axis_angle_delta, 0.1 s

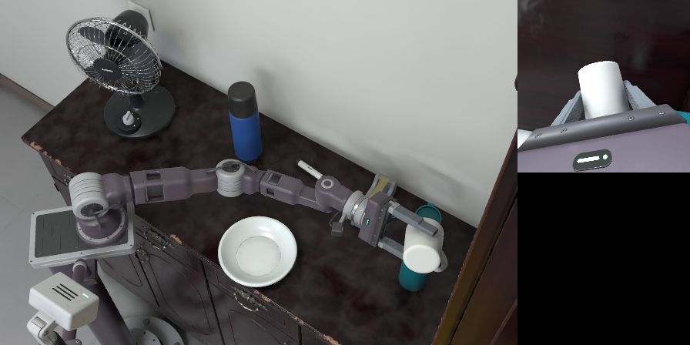R 828 -279 247, 67 -74 8, -22 -29 -93, 78. Camera 454 -939 1556, 3 57 -82, 99 -15 -6

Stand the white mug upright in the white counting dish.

position: -0.2 -0.4 -0.2; rotation: 0.90 -0.44 0.00 3.6; gripper: 6.8
